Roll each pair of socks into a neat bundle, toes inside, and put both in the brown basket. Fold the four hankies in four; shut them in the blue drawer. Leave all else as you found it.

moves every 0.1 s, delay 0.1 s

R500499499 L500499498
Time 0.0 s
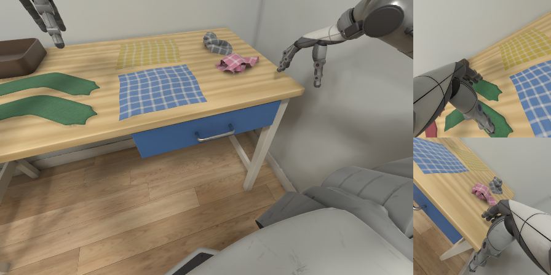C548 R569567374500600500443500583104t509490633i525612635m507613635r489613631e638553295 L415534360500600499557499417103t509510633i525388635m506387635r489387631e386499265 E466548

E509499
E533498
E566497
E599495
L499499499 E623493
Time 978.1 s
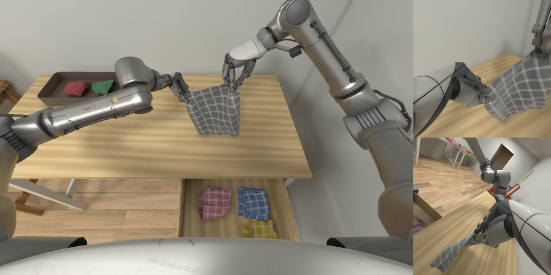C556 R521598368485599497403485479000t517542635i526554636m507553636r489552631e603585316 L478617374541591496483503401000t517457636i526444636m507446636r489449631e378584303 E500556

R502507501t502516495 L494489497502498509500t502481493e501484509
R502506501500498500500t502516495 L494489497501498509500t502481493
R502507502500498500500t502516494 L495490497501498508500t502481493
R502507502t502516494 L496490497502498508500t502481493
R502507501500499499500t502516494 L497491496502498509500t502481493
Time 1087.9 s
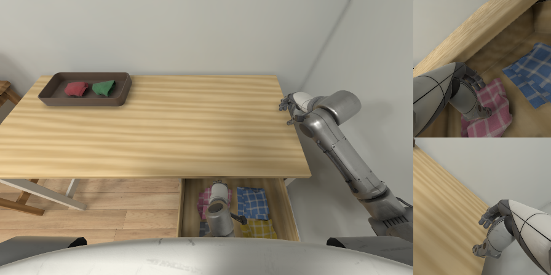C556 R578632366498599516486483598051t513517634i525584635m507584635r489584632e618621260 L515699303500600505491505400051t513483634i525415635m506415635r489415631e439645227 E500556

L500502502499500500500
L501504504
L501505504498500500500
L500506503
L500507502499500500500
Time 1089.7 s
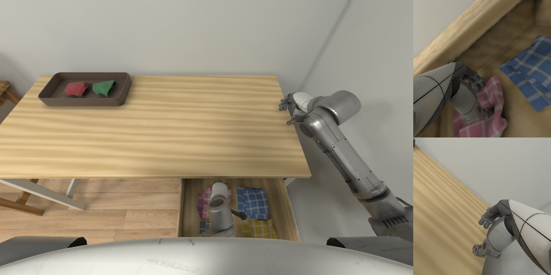C556 R578632366498599516486483598051t513517634i525584635m507584635r489584632e618621261 L516706305500600501491501400052t513483634i525415635m506415635r489415631e442645230 E500556

hold
Lt500500501
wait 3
Lt501497500i500503500m500503500r500504500
L499502497t501495500i500505500m500505500r500505500
L499501496r500505500
L499501496i500505500m500505500r500505500
L499501497t501496500i500505500m500505500r500505500
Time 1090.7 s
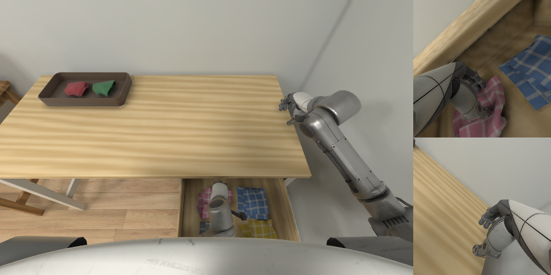C556 R578632366498599516486483598051t513517634i525584635m507584635r489584632e618621261 L516706305500600500491500400044t514480634i525420635m506420635r489420631e441645229 E500556

L499501497r500505500
L499502496t501496500i500505500m500505500r500505500
L499502496t501496500i500505500m500505500r500505500
L499502496t501496500i500505500r500505500
L499502496t501496500i500505500m500505500r500505500
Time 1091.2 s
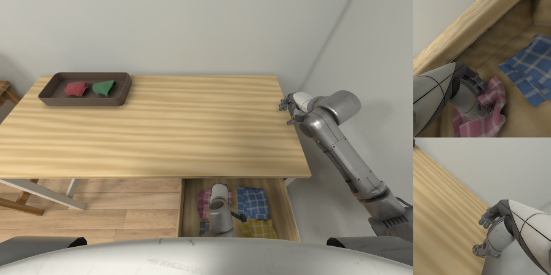C556 R578632366498599516486483598051t513517634i525584635m507584635r489584632e618621261 L516706304500600501491501400032t514476634i525428635m506427635r489428631e441645228 E500556

L498502496i500505500m500504500r500505500
L498503496t501497500i500505500m500505500r500505500
L499503496t500497500i500505500m500505500r500505500
L499503495t500497501i500505500m500505500r500505500
Lt500497501i500505500m500505500r500505500
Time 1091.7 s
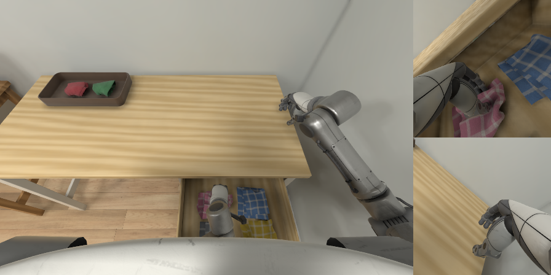C556 R578632366498599516486483598051t513517634i525584635m507584635r489584632e618621261 L516706302500600501491501400020t515471634i525435636m506434635r489436631e441645227 E500556

L498502496t500497501i500505500m500505500r500505500
L498503496t501496500i500506500m500505500r500506500
L499503496t501495500i500506500m500505500r500506500
L499502496t501495500i500506500m500505500r500506500
Lt501495500i500507499m500506500r500506499
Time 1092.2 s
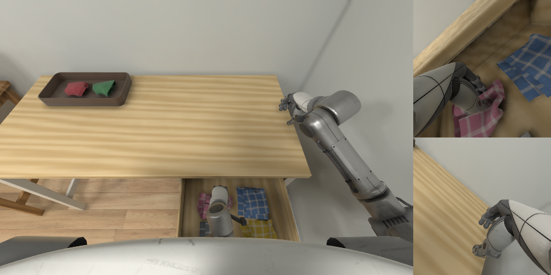C556 R578632366498599516486483598051t513517634i525584635m507584635r489584632e618621261 L516706301500600501491501400007t516465634i525442636m506441636r489443632e441645226 E500556

Lt501495500m500506499
Lt500498499m500507499
Lt501492498i498505498m500503498
Lt502486496i497508497m500504497
Lt502481495i497510496m499505497
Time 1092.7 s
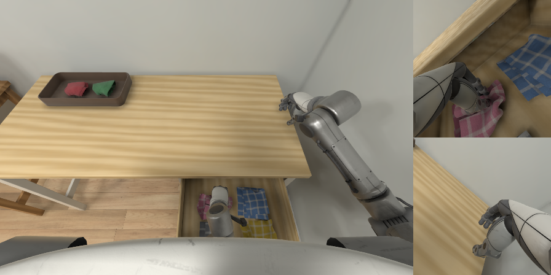C556 R578632366498599516486483598051t513517634i525584635m507584635r489584632e618621261 L516706301500600501491501400002t516465635i525447635m507445636r489447631e441645226 E500556

Lt502482494
Lt502482494
Lt502483495
Lt502483495
L499499499t502483495
L499500499t502483495
L499499498t502483495
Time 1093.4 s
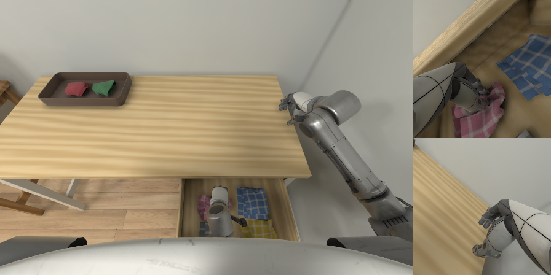C556 R578632366498599516486483598051t513517634i525584635m507584635r489584632e618621261 L516705300500600501491501400001t516463635i525447635m506444636r489447631e441645226 E500556

L498495498t502483495
L498493499501500499500t502483495
L499492499t502483494
L500492498t502483494
L500492498t502483494
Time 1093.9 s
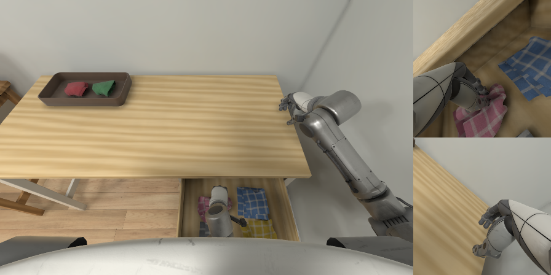C556 R578632366498599516486483598051t513517634i525584635m507584635r489584632e618620260 L515703300500600501491502400001t516463635i525447635m506444636r489448631e440645224 E500556

L499492499501500500500t502483495
L499492499t502483495
L499492499t502483495
L499493499t502483494
L499493499t502483494
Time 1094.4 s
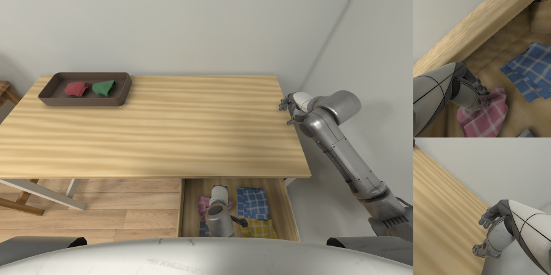C556 R578632366498599516486483598051t513517634i525584635m507584635r489584632e618621260 L515699300500600502491502400001t516463635i525447635m506444636r489448631e440645223 E500556

L500492499501500500500t502483494
L500492499t502483495
L499494498t502483495
Lt502483495
Lt502483494
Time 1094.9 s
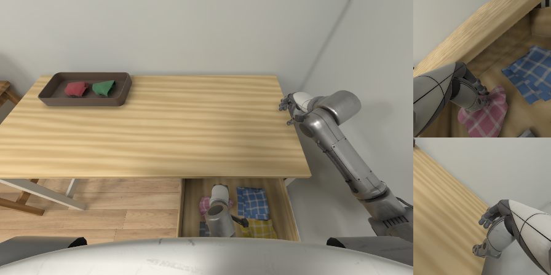C556 R578632366498599516486483598051t513517634i525584635m507584635r489584632e618621260 L515695299500600503491503400001t516463635i525447635m506444636r489448631e440644223 E500556

L499499500t502483494
Lt502483494
Lt502483495
Lt502483495
Lt502483495
L499498499t502483494
L499495499501500500500t502483494
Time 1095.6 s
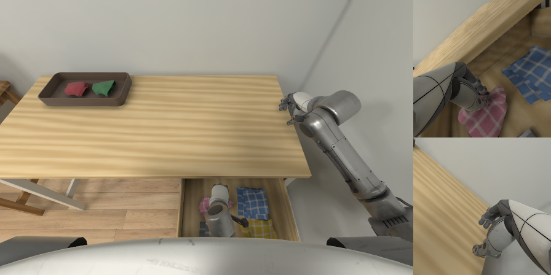C556 R578632366498599516486483598051t513517634i525584635m507584635r489584632e618621260 L515695300500600503491503400001t516463635i525447635m506444636r489448631e440644223 E500556

L498492499t502483494
L497489499501501499500t502483495e495500502
L497487500501502499500t502483495
L497486500502501500500t502483495
L497486499502501500500t502483494
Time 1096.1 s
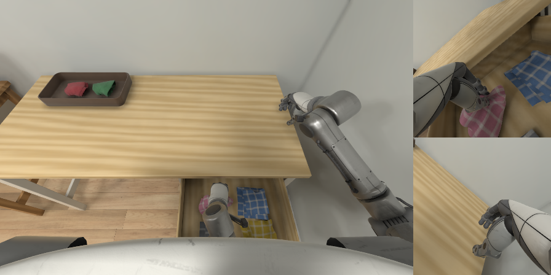C556 R578632366498599516486483598051t513517634i525584635m507584635r489584632e618621260 L514689300501600505490506401001t516463635i525447635m506444636r489448631e438644222 E500556

L497486499t502483494
L497486500501501500500t502483494
L497486500502502500500t502483495
L497486499t502483495
L497486499501501500500t502483495
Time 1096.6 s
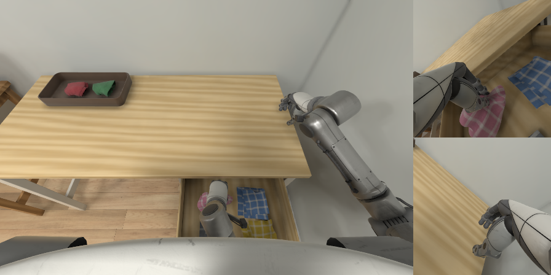C556 R578633366498599516486483598051t513517634i525584635m507584635r489584632e618621260 L513682300501600508487508401001t516463635i525447635m506444636r489448631e437644222 E500556

L497486500501502500500t502483494
L497486500502503499500t502483494e494501505
L497486500502503499500t502483494e492501505
L496487500502503500500t502483495
L497486500502503500500t502483495
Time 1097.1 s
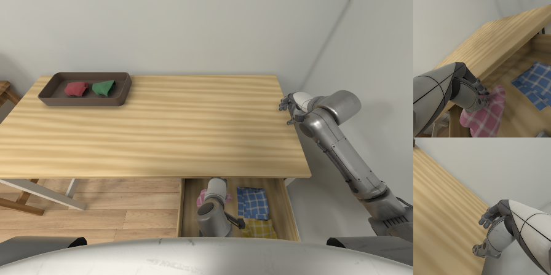C556 R578632366498599516486483598051t513517634i525584635m507584635r489584632e618620260 L512674301502599511482511402001t516463635i525447635m506444636r489448631e434644223 E500556

L497486499502503500500t502483495
L497487499501504499500t502483494
L496486500501504499500t502483494
L495486500502503500500t502483494
L496487500502503500500t502483495
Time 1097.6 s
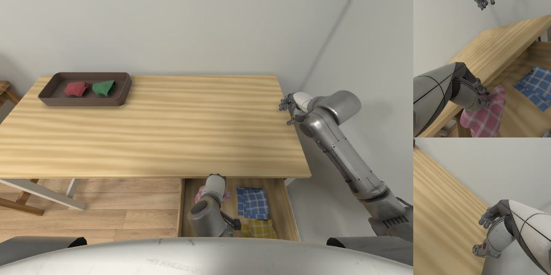C556 R578632366498599516486483598051t513517634i525584635m507584635r489584632e618621260 L510667301504599514476514404001t516463635i525447635m506444636r489448631e431644224 E500556

L497486500502503500500t502483495
L497486500502503499500t502483495e494500507
L497486500501503499500t502483494
L496486500501504500500t502483494
L497486500502504500500t502483494
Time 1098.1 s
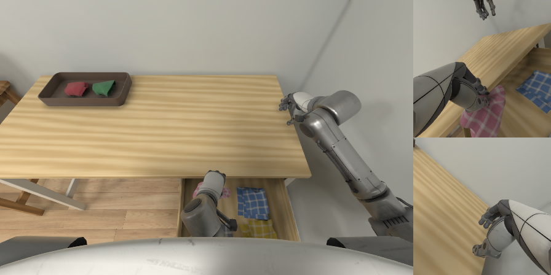C556 R578632366498599516486483598051t513517634i525584635m507584635r489584632e618621260 L509660301506599516470517406001t516462635i525447635m506444636r489448631e428644227 E500556

L497486500502504499500t502483495
L497486500501505499500t502483495
L497486500501505500500t502483495
L497486500501505499500t502483494
L497487501501505499500t502483494
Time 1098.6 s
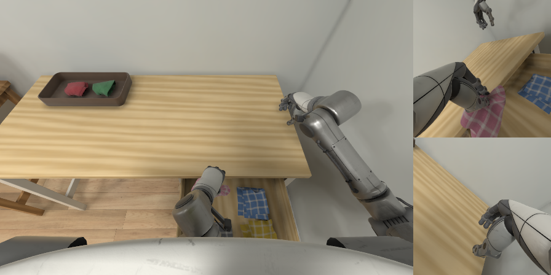C556 R578632366498599516486483598051t513517634i525584635m507584635r489584632e618620260 L508652302508598518462520410001t516462635i525447635m506444636r489448631e425644230 E500556

L497487501501505499500t502483494
L497486501502504499500t502483495
L497486501502504500500t502483495e495499513
L497486500501505500500t502483495
L498486501501505499500t502483494
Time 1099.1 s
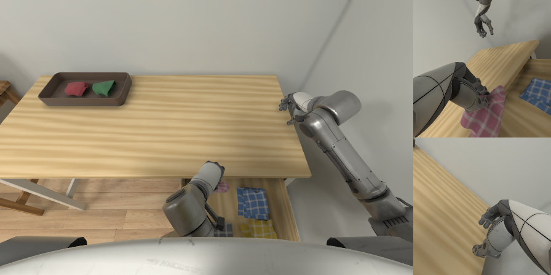C556 R578632366498599516486483598051t513517634i525584635m507584635r489584632e618621260 L507645303511597520454522414001t516462635i525447635m506444636r489448631e422644236 E500556

L498486501501504499500t502483494
L498487500501504499500t502483494
L498490500501503500500t502483495
L498494500501502500500t502483495
L499497500t502483495
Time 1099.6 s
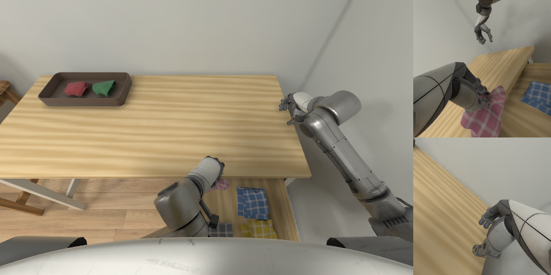C556 R578632366498599516486483598051t513517634i525584635m507584635r489584632e618621260 L507640304513597521449524418001t516462635i525447635m506444636r489448631e421644240 E500556

Lt502483494
Lt502483494
Lt502483494
Lt502483495
Lt502483495
L498500501t502483495
L498500505500499500500t502483494
L498499509499497500500t502483494
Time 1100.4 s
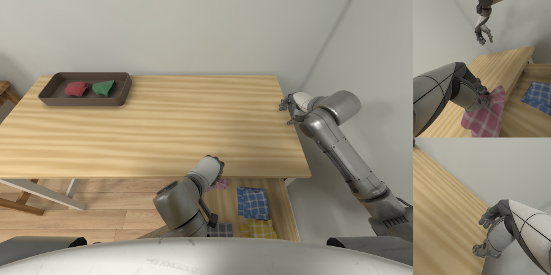C556 R578632366498599516486483598051t513517634i525584635m507584635r489584632e618621260 L506640305513597521449525417001t516462635i525447635m506444636r489448631e421644240 E500556

L498499513499496500500t502483494
L498499516499495500500t502483495
L497499516499495501500t502483495
L497499516500495501500t502483495
L497499516500495500500t502483494
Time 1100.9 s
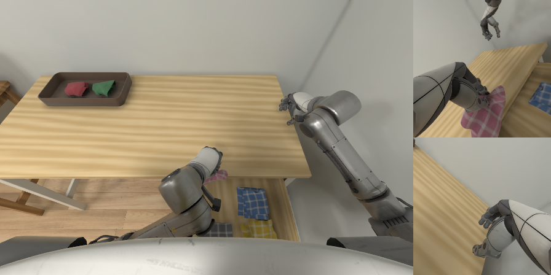C556 R578632366498599516486483598051t513517634i525584635m507584635r489584632e618621260 L505640314510598520457522413001t516462635i525447635m506444636r489448631e426644245 E500556

L497499516499495500500t502483494e504499518
L498499516499495501500t502483494e498496527
L497499517499495501500t502483495e497495526
L497501516499495500500t502483495e498495522
L497502516499496501500t502483495e495495525
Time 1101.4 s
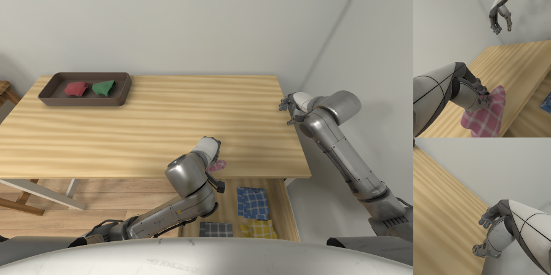C556 R578633366498599516486483598051t513517634i525584635m507584635r489584632e618621260 L504640323508598518465520408001t516462635i525447635m506444636r489448631e426642256 E500556

L498502516498496501500t502483494e496494524
L498503516498496500500t502483494e500495517
L497505515498496500500t502483494
L497506515498497501500t502483495
L498506515498497501500t502483495
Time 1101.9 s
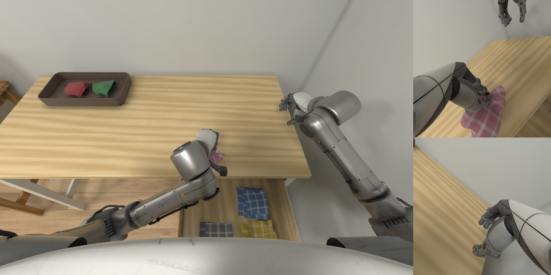C556 R578632366498599516486483598051t513517634i525584635m507584635r489584632e618621260 L503642331505599515471516406001t516463635i525447635m506444636r489448631e426641264 E500556

L498506515498496501500t502483495e502497512
L497507514499496501500t502483494e495493518
L497507514498497500500t502483494e493492519
L497507515498497500500t502483494e498495514
L498508514498498500500t502483495e502497510
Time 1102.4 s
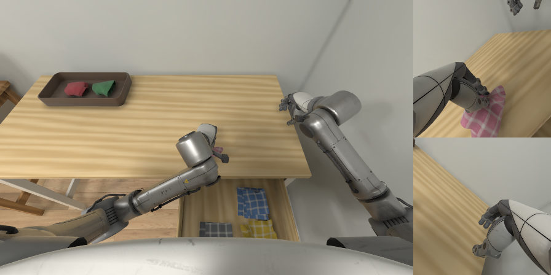C556 R578632366498599516486483598051t513517634i525584635m507584635r489584632e618621260 L502647341503599510477511403001t516463635i525447635m506444636r489448631e425638272 E500556

L499508513498498500500t502483495
L498508513498498500500t502483495
L498509513498498501500t502483494
L498510513498498501500t502483494
L498510513498498500500t502483494
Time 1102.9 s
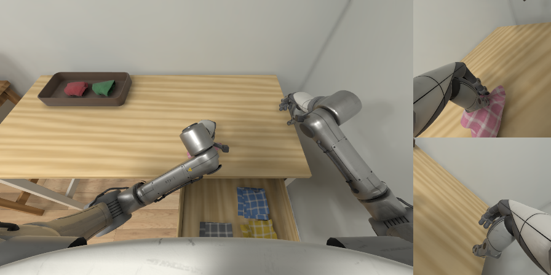C556 R578632366498599516486483598051t513517634i525584635m507584635r489584632e618620260 L502653348501600506481506402001t516462635i525447635m506444636r489448631e427636276 E500556

L498510513498498500500t502483495
L498510513498499500500t502483495
L497510513498499500500t502483495
L497510513498500500500t502483494
L499510512498500500500t502483494e497493513
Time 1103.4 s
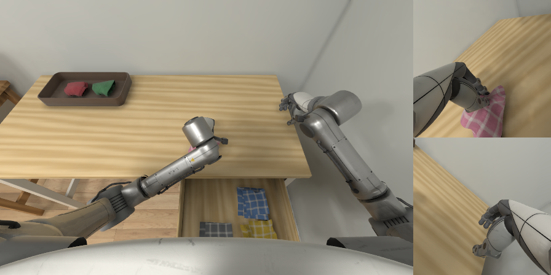C556 R578632366498599516486483598051t513517634i525584635m507584635r489584632e618620260 L501659356501600501483501401001t516462635i525447635m506444636r489448631e429635279 E500556

L499509512498500501500t502483494e492489519
L498510513498500501500t502483495e493489518
L498510513498500500500t502483495e498492513
L499509513t502483495
L499508513499500500500t502483494
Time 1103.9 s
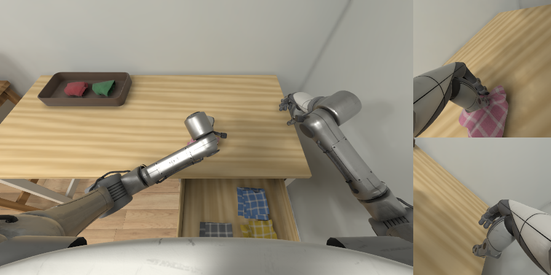C556 R578632366498599516486483598051t513517634i525584635m507584635r489584632e618620260 L501665363500600497483497402001t516462635i525447635m506444636r489448631e427631287 E500556

L500508513t502483494
L500507514t502483494
L501506513t502483495
L500504509t502483495
L500502505t502483495
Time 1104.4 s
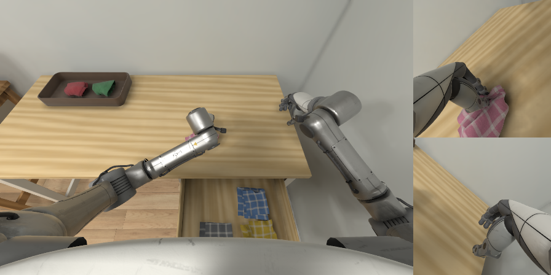C556 R578632366498599516486483598051t513517634i525584635m507584635r489584632e618621260 L501669370499600496483496402001t516463635i525447635m506444636r489448631e429629290 E500556

Lt502483494
L499500500t502483494
Lt502483494
Lt502483495
Lt502483495
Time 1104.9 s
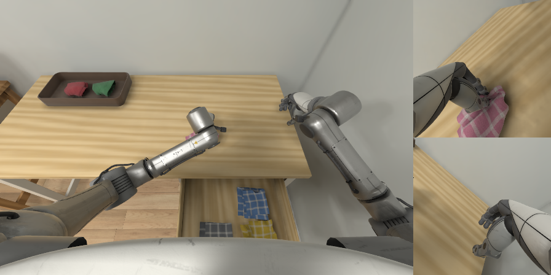C556 R578632366498599516486483598051t513517634i525584635m507584635r489584632e618621260 L501669371499600496483496402001t516463635i525447635m506444636r489448631e430629291 E500556

L499500499501500500500t502485495i498507497m500505497r500499500
L500499501502500499500t500495498i500496501m501496499r500490501
L500499502503500499500t499506499i501484500m501486499r500485501
L499499503503500499500t498511500i501481500m500486499r500483500
L499498502503500500500t498512501i500483500m500486500r500490499
L500498502503500500500i499492500m500493500r500492499
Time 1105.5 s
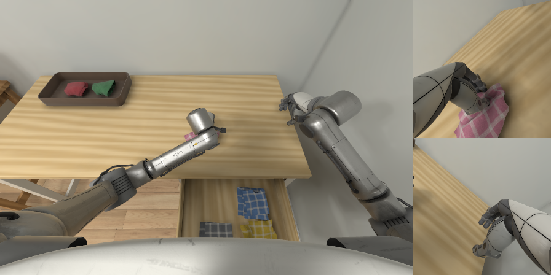C556 R578632366498599516486483598051t513517634i525584635m507584635r489584632e618620260 L501669372500600500483500401021t515469634i526431636m507431635r489431632e429629290 E500556

L501498502503500499500t500502500m500497500
L500498503503500499500
L499498503503500499500
L499499502503500499500
L500499501503500500500
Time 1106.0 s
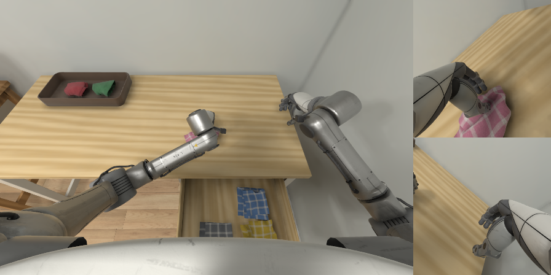C556 R578632366498599516486483598051t513517634i525584635m507584635r489584632e618620260 L502669375501600506483506402030t515472634i525427636m507426635r489426631e429629289 E500556

hold
hold
hold
L499498503501500499500
L499496508503500499500
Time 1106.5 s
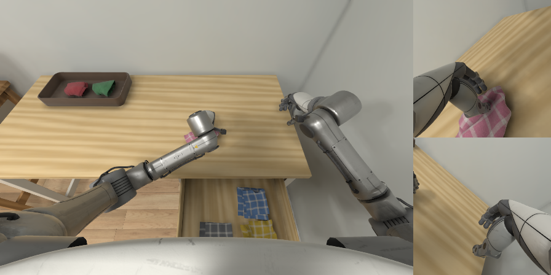C556 R578632366498599516486483598051t513517634i525584635m507584635r489584632e618620260 L502668376502600508483508402030t515472634i525427636m507426635r489426631e429629289 E500556

L499492510505502499500
L498489510506504499500
L493485506505506498500
L488483502504508498500
L484484500504509499500e472492504
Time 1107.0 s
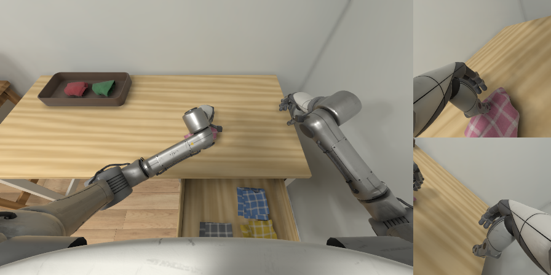C556 R578632366498599516486483598051t513517634i525584635m507584635r489584632e618620260 L500662380505599516475517405030t515472634i525427636m507426635r489426631e423628291 E500556

L483485500504509499500
L482485500503509499500
L481486499503508499500
L480487499503508498500
L480488498502509498500
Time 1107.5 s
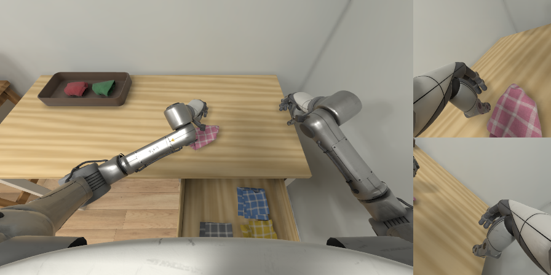C556 R578632366498599516486483598051t513517634i525584635m507584635r489584632e618620260 L491655381510597522460524411030t515472634i525427636m507426635r489426631e408623291 E500556

L480488497501509499500
L480488496501508499500
L480489495501508499500
L480490493501508499500
L480491492501508499500
